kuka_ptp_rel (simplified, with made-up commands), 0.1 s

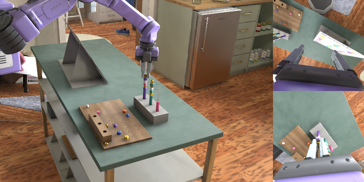R joints 124 5 -3 68 17 -63 143, 646 -298 164, 0 0 -100, 76 -66 0, 12. L joints 148 -1 36 72 9 -95 63, 562 43 402, 0 0 -100, 0 100 0, 94. Torso joints 802. Base. Camera -214 -1241 721, 58 68 -45, 77 -64 4

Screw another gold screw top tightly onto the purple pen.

R: PTP_REL {A1 -0.35, A2 0.03, A3 -0.22, A4 -0.59, A5 0.79, A6 -0.72, A7 2.16}
R: GRIP(0.0)
L: PTP_REL {A1 -0.07, A2 -0.04, A3 0.00, A4 -0.10, A5 0.02, A6 -0.04, A7 0.01}
